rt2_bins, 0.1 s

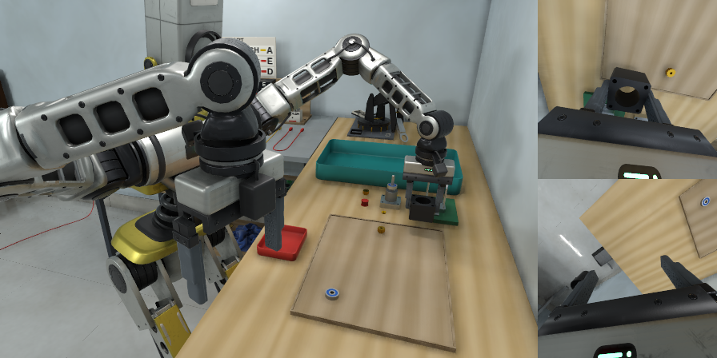R 462 -257 1099, 0 0 -100, 0 100 0, 110. L 445 396 889, 0 1 -100, -93 -36 0, 57. Base. Camera 732 -503 1369, -60 68 -42, 75 66 -3

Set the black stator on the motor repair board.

0 128 128 128 128 128 128 0 129 119 119 128 128 128 146 128 128 128
